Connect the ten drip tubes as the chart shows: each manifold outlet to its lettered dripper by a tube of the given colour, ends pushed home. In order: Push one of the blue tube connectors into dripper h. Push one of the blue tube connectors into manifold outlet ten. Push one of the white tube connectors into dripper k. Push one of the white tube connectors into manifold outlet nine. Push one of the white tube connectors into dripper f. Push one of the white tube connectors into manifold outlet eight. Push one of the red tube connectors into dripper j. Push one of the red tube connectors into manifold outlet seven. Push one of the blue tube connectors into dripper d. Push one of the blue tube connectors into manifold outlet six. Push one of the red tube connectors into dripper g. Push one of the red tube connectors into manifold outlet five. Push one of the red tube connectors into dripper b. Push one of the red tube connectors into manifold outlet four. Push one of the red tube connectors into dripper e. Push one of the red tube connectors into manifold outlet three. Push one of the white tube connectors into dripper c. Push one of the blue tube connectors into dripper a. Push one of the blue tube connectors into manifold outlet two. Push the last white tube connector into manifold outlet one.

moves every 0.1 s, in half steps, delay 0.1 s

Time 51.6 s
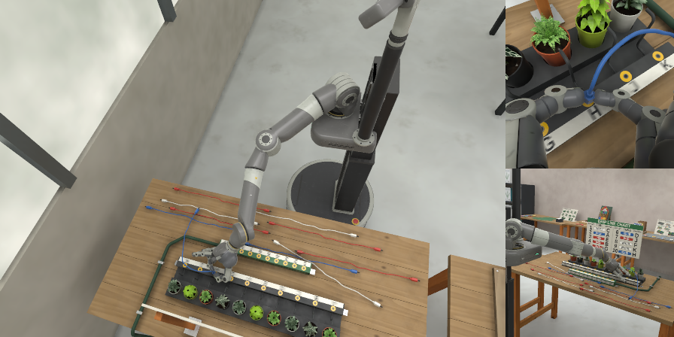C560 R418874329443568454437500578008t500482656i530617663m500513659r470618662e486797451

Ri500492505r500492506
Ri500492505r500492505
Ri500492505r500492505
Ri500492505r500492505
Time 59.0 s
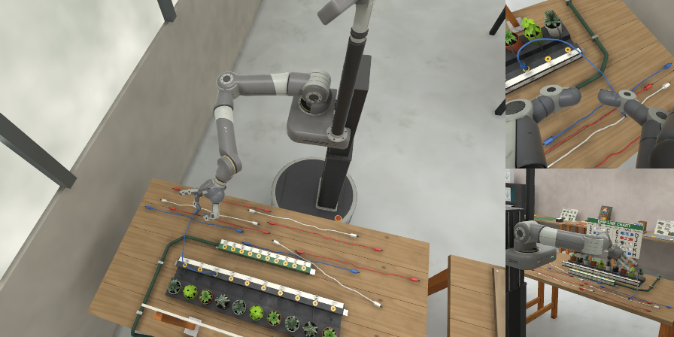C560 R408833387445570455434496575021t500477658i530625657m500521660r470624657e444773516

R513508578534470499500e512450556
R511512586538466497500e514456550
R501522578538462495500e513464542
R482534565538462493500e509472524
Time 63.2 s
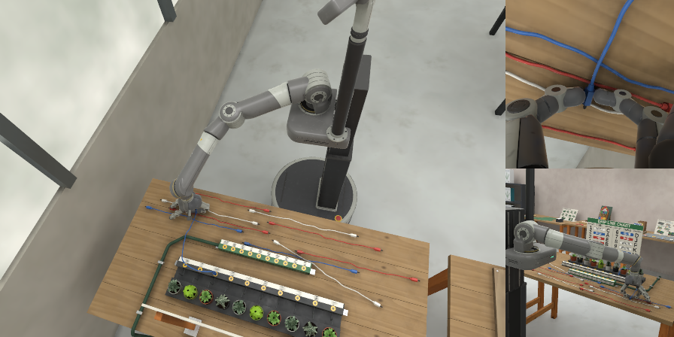C560 R388886410499600500400499497009t500482658i530625657m500515661r470626655e447788484

Rt500508494i500495504m500486491r500493506
R500502500t500513490i500493506m500478484
Rt500514490i500493506m500476483r500493506
Rt500516491i500492506m500474483r500493506
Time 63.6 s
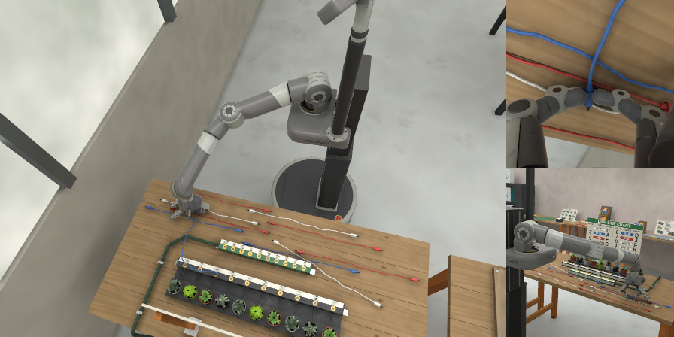C560 R387886410499600500400499497006t500484657i530621661m500513660r470625657e446788484

Ri500492506
Ri500492506r500493506
Ri500492505m500474481
Ri500493505r500493506
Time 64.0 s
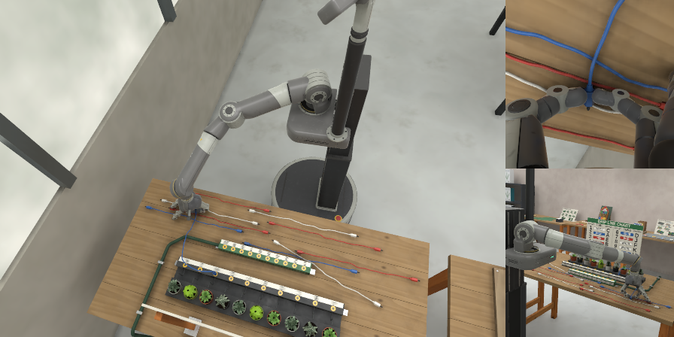C560 R387886410498600500400498497006t500484658i530611668m500513661r470624657e446788485

hold
hold
R502500502i500500499r500493506
R502494500500502498500
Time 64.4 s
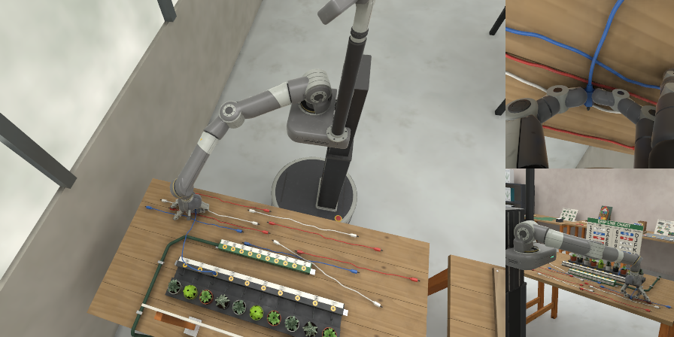C560 R387886410498600500400498497006t500484658i530607671m500513661r470623658e446788485

R504480498498508506500i500501499r500492506
R508462496496514514500r500492506e489472540
R512438492495520522500t500514491m500475483r500492506
R516422487493526528500m500475482r500492505
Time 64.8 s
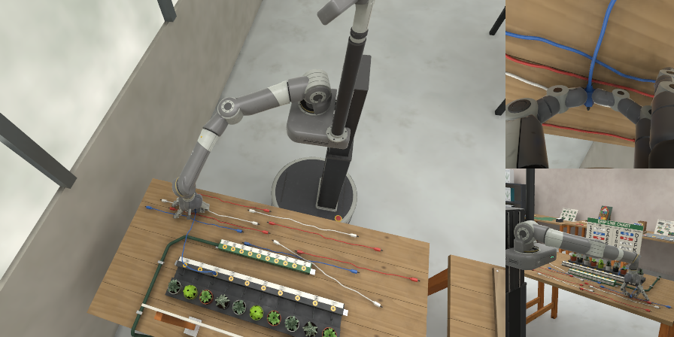C560 R388879409490599499401490505006t500484658i530603673m500513661r470614666e444781492

R521412481491528532500t500515490m500474481r500492505
R525406475487530536500r500492505e499414524
R527402473485530537500r500492505e504416512
R529406471483530537500e508422494
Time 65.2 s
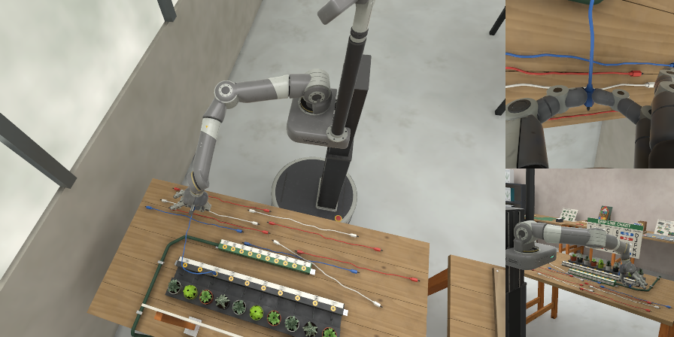C560 R392859405463593496410466528006t500484658i530603673m500513661r470604672e444761498

R533418463481528537500e511430478
R538434455477526535500e511450466
R544456446473522533500e509474460
R550476440467518531500e506494454
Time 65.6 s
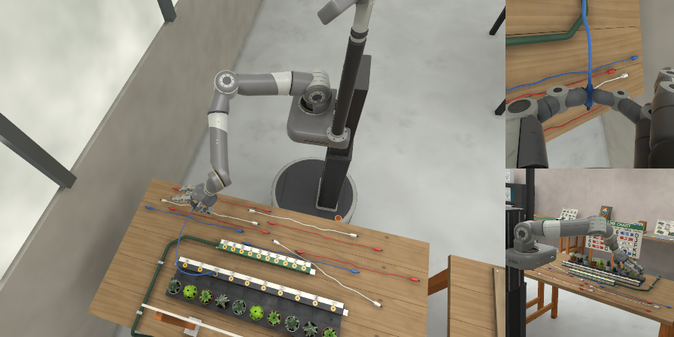C560 R398843397441580492428451549006t500484658i530603673m500513661r470600675e445751494

R552490436463512529500e503514458
R554500436459506527500e501532460
R552508438455500526500e497550470
R550514440453498524500
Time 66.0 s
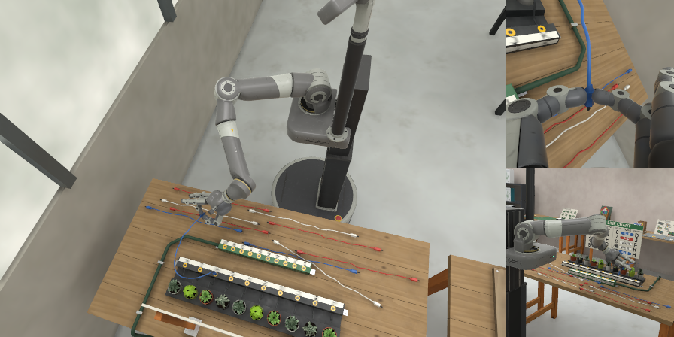C560 R409840384424561479444454569005t500484658i530603673m500513661r470600675e446753485

R546524444453496520500
R542536449453494520500
R538550455451492520500
R533562461451490518500
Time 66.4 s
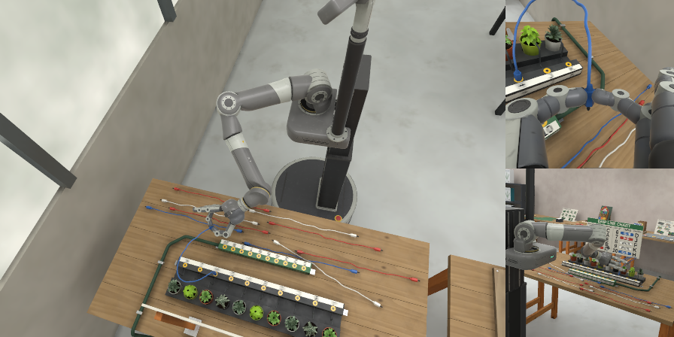C560 R420844371417538460448473581005t500484658i530603673m500513661r470600675e446769479

R527566467457488516500
R523566475464490513500
R517564483472492509500
R510560490482494507500
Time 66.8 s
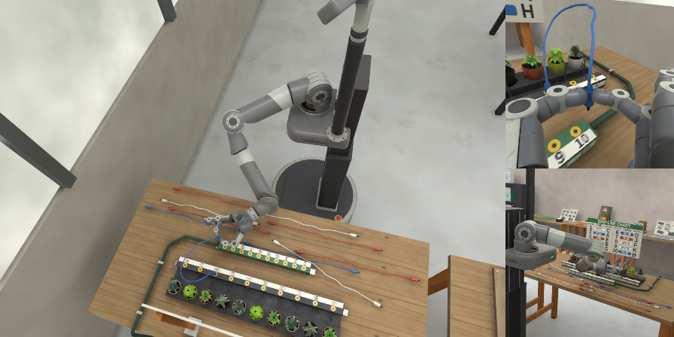C560 R427858362418511444444496582005t500484658i530603673m500513661r470599675e451795473

R504550496492496504500
R500538500t500514492m500475482r500499500
R498526502t500512493m500477484
R498516502t500509495i500503498m500482488r500497501
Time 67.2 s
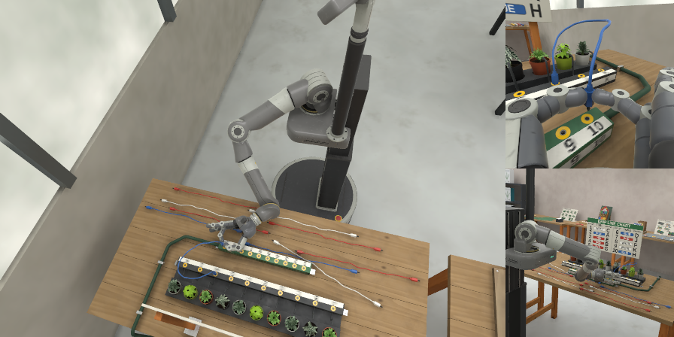C560 R428867361419506442442500581005t500484658i530603673m500513661r470599675e454801472

R500508502t500506497m500486491r500496502
Ri500504497
Ri500505497
R500500500
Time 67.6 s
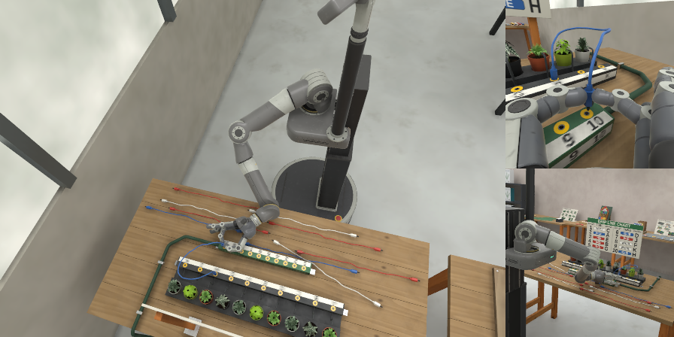C560 R428869361419506442442500581006t500484658i530602674m500513661r470595677e454802471

hold
hold
R500504498
R502506498
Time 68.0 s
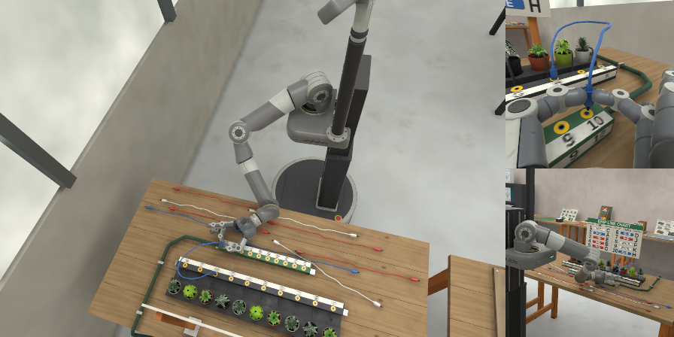C560 R428869361419506442442499581006t500484658i530607671m500513661r470594677e454802471

R502508498i500501499r500501499
R500510500
R498512500
R500512500
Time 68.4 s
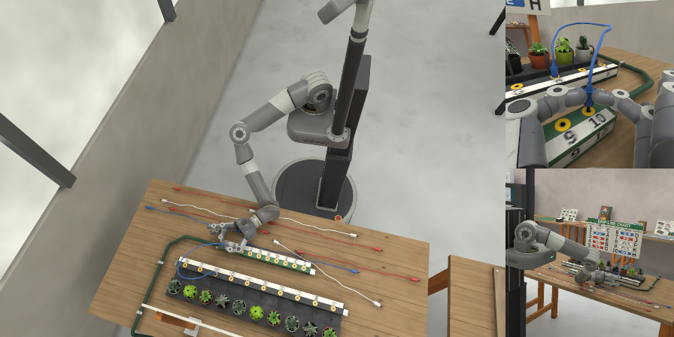C560 R428871360419506442442499581006t500484658i530604673m500513660r470595676e455804470

Rt500508496m500484489
Rt500510495m500481487r500499500
Rt500511494m500479485
Rt500513493m500477483
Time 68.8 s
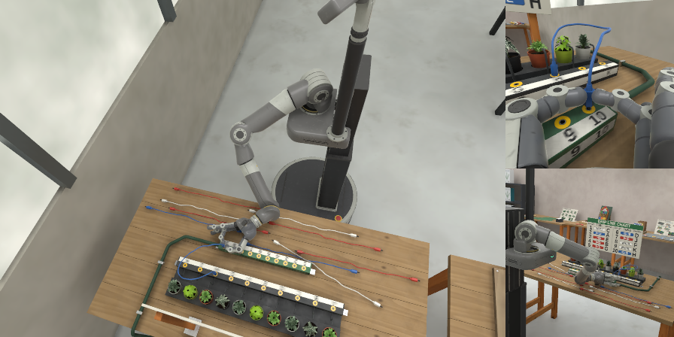C560 R428872360419506442442499581006t500484658i530603673m500513660r470594676e455804470

Rt500514492m500474481
Rt500515491m500473480
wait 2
R500510502
R502514502
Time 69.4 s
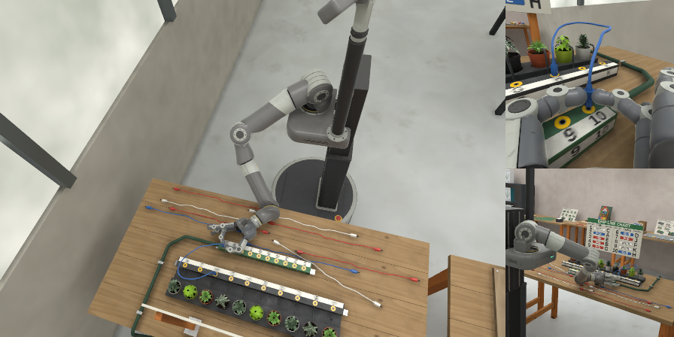C560 R428872360419506442442499581006t500484658i530603673m500513660r470594676e455804470

R502514502
R500518502
R500522500500500498500
R500526500
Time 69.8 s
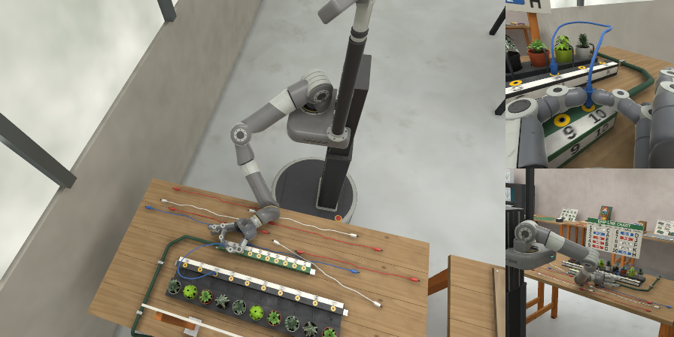C560 R428872360419505442442499581005t500484658i530603673m500513660r470594676e456805470

R500528502t500516490m500474482
R500528500
hold
R500524500
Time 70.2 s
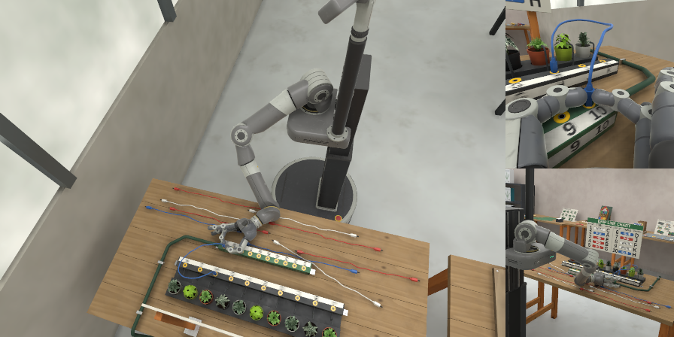C560 R428874360419505442442500581005t500484657i530603673m500513660r470594676e456806470

hold
hold
R500510500t500512493i500504498m500480487
R500500500t500504498i500501499m500492497
R500498500t500499500i500499500m500501500
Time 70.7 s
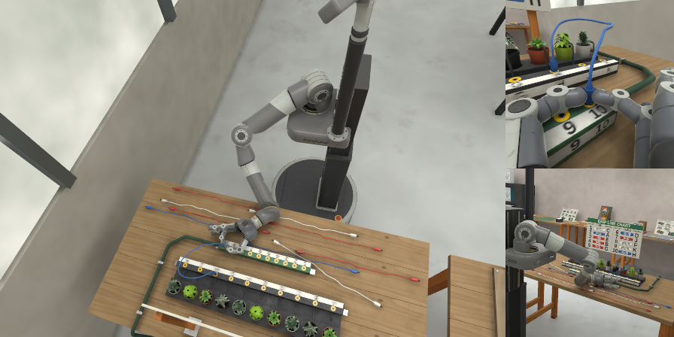C560 R428874361419506442442500581005t500484658i530604673m500513660r470594676e456806470

Rt500498500i500499501m500502500
Rt500496500i500496502m500503500
Rt500495500m500504500
Rt500493500i500511493m500508500r500514493
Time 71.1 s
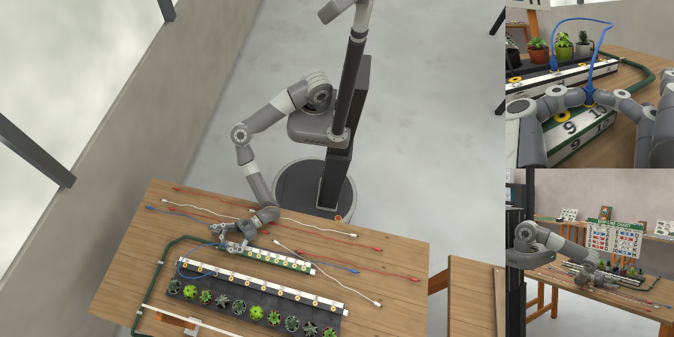C560 R428874361419506442442500581009t500482658i530603673m500515660r470594676e456806470

Rt500496500i500516490r500517491
Ri500518487m500504500r500520488
Ri500512491r500517488
R506496504i500509492r500513491
